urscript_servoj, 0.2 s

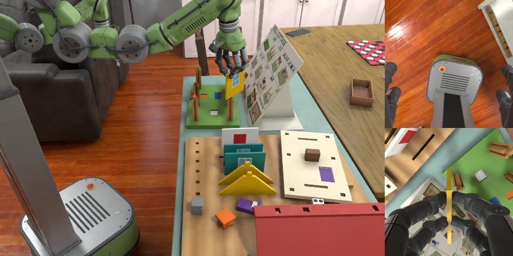R joints 43 14 59 49 122 153 -16, 480 -530 234, 15 1 -99, -4 100 0, 0, tips 18 -7 146, 18 9 146, -18 8 147, -18 -8 146. L joints -13 -38 78 73 121 147 -126, 400 124 128, 0 0 -100, 17 -98 0, 126, tips 18 74 147, 18 -74 147, -18 -74 147, -18 74 147. Torso joints 700. Base. Camera -277 -1128 679, 56 60 -57, 71 -71 -4
servoj([0.7461, 0.2378, 1.0212, 0.8593, 2.1342, 2.6755, -0.2865]) # right
rq_move(255) # right
set_thumb([0.018, -0.007, 0.146]) # right
set_index([0.018, 0.009, 0.146]) # right
set_middle([-0.018, 0.008, 0.147]) # right
set_ring([-0.018, -0.008, 0.146]) # right
servoj([-0.2222, -0.6684, 1.3595, 1.2659, 2.1130, 2.5597, -2.2049]) # left
rq_move(0) # left
set_thumb([0.018, 0.074, 0.147]) # left
set_index([0.018, -0.074, 0.147]) # left
set_middle([-0.018, -0.074, 0.147]) # left
set_ring([-0.018, 0.074, 0.147]) # left
set_torso([0.700])
set_base([0.000, 0.000, 0.0000])

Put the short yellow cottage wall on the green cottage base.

servoj([0.6992, 0.2748, 1.0337, 0.7736, 2.1777, 2.6517, -0.4816]) # right
set_thumb([0.018, 0.009, 0.137]) # right
set_index([0.018, -0.014, 0.134]) # right
set_middle([-0.018, -0.017, 0.132]) # right
set_ring([-0.018, 0.014, 0.134]) # right
set_base([0.000, 0.000, -0.0002])
